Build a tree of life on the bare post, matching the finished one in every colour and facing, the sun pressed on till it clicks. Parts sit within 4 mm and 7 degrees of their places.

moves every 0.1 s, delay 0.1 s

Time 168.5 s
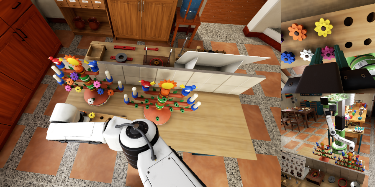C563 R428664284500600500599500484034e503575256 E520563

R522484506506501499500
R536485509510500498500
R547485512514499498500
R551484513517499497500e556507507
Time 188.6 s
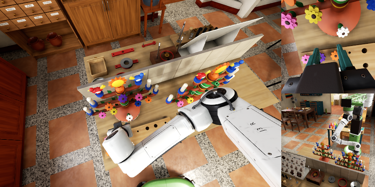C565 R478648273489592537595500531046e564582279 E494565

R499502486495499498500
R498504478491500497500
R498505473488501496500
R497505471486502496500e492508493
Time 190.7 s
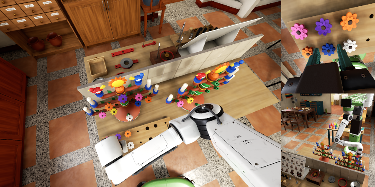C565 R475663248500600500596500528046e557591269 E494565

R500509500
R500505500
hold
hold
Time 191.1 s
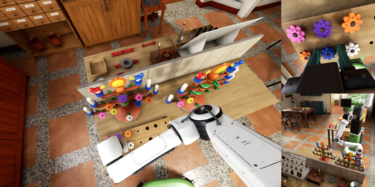C565 R475666248500600500596500528046e557592269 E494565

R500499500500500500483
hold
hold
hold
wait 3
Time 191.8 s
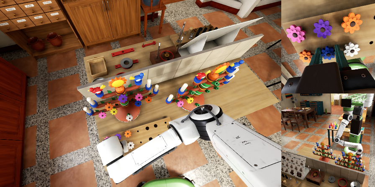C565 R475666248500600500596500528035e557592269 E494565

hold
R500499499500500500494
R500493499
R500487500
R501482501
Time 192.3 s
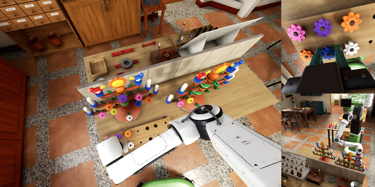C565 R475664248500600500596500528034e557592269 E494565

R503479504
R511474514
R520471525500501500500e522483516
R529473532501502500500e532479517
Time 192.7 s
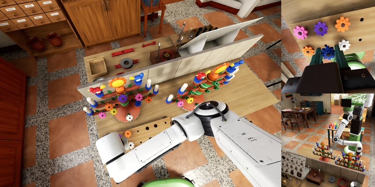C565 R478655252499600500596501528034e560589271 E494565

R534477535e537478515
R538481535501500500500e542477511
R541482534502500500500e544475508
R543483532502500500500e545473504
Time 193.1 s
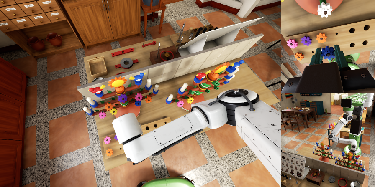C565 R493645266499600502596501527034e575580277 E494565

R544484530502500500500e546473500
R545485529502499500500e546472496
R547486527503499500500e546470493
R548486525503498501500
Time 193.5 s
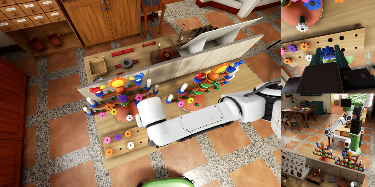C565 R512639279498600505596500528034e595569278 E494565

R549486523504498501500
R550487522504498501500
R550487521504498501500e543467476
R551487519505498501500e541466472
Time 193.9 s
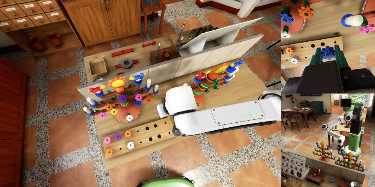C565 R532633289496599511595500530034e614556271 E494565

R552488517506498501500e539468467
R552489516506498502500e536469463
R552490514506497502500e533471459
R553491513508497503500e530471455
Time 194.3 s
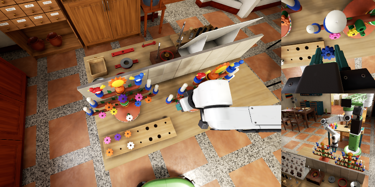C565 R554629296493598518594500533034e630543257 E494565

R554492513509498503500e526475452
R554494512509498503500
R553496512511498504500
R553500512513499505500
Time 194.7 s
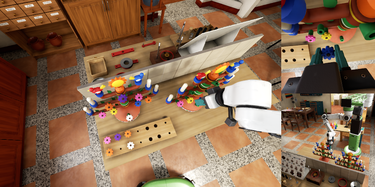C565 R576626301488595530593500537034e641532238 E494565

R552505513515500506500
R546512515517501507500
R537518518518502507500
R524525523517503506500
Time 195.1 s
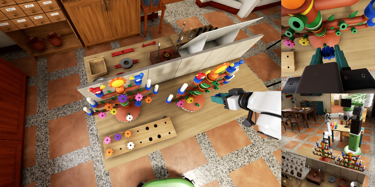C565 R597629307480584550593500537034e645535216 E494565

R512530526515503506500
R502527523511502504500
R497519517507502502500
R496509510
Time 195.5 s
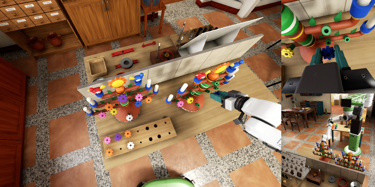C565 R601640316477572565594500534034e638556206 E494565

hold
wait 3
R500500500
R500500501
R500501502500500501500
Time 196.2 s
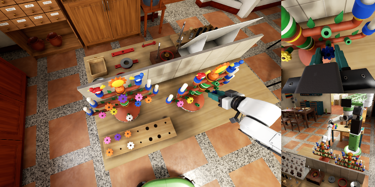C565 R601641318477571567594500533034e636561206 E494565

R499502503
R499503504
R498504504
R498504504
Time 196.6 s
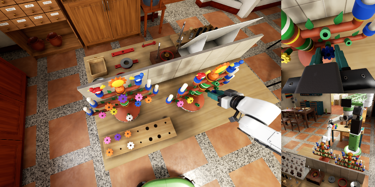C565 R601642319476571567594501533034e636561208 E494565

R498504504
R499504504
R499504504
R499503503
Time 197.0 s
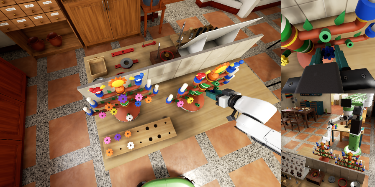C565 R600644321476571567594501533034e635563209 E494565

hold
hold
R500500500500500500512
hold
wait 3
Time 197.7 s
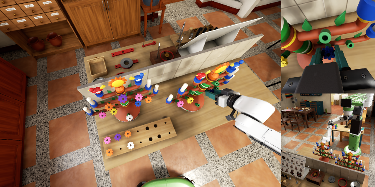C565 R600645321476571567594501533034e634564210 E494565

hold
hold
R501496496
R503489490
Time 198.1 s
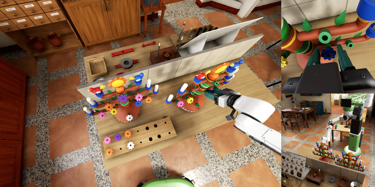C565 R600645321476571567594501533046e634564210 E494565

R504486487499500500500
R504487487497500499500
R498484484493500498500
R492476478488501496500
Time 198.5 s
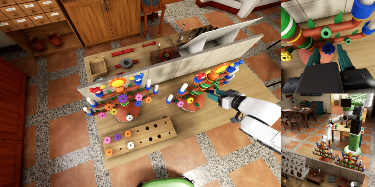C565 R601641317477572565594501533046e637559207 E494565

R479473475484502495500e516456520
R465477475483502494500e511464530
R454486478484503495500e504483535
R449495481486503496500e496502540
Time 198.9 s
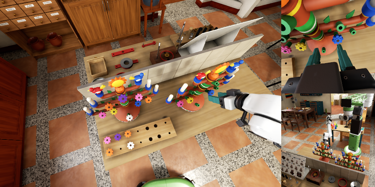C565 R593631307483585550595501530046e643543213 E494565

R446502484488503496500e491515542
R446506486490503497500e485523543
R446508486491503498500
R446510486492502498500
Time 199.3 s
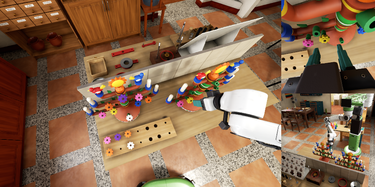C565 R571631300490593535597500526046e640548229 E494565

R447511485492502498500
R447512484493502498500
R448512483494501499500e466531533
R448512482495501499500e464530530
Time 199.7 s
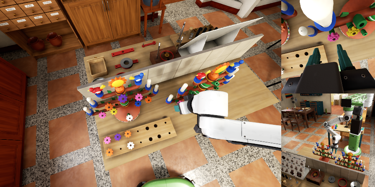C565 R549635294494597525597500523046e629562245 E494565

R449512480495501499500
R449512479495500499500
R450511478495500499500
R450511477496500499500
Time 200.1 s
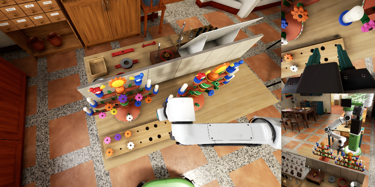C565 R528641286496598518598500522046e613575256 E494565

R450511475496500499500e453528512
R451511474496499499500e453526509
R452510473496499499500e453524504
R452509472497499499500e452523499
